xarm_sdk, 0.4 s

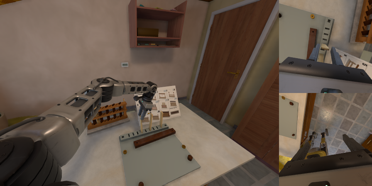R 320 -220 411, 0 0 -100, 0 -100 0, 110. L 512 369 178, -26 15 -95, 52 85 -1, 37. Base. Head 39 25. Camera 112 58 584, 70 57 -42, 63 -78 0
right.set_servo_cartesian([320.2, -219.9, 411.3, -179.9, 0.0, 0.0])
right.set_gripper_position(850)
left.set_servo_cartesian([512.1, 368.6, 178.0, -179.7, -17.4, 148.4])
left.set_gripper_position(282)
base.move(0.0, 0.0, 0.0)
head.move(39.0, 24.9)

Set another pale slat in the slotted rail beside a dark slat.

right.set_servo_cartesian([320.1, -219.9, 411.3, -179.9, 0.0, 0.0])
left.set_servo_cartesian([512.1, 368.5, 178.0, -179.7, -17.4, 148.3])
left.set_gripper_position(143)
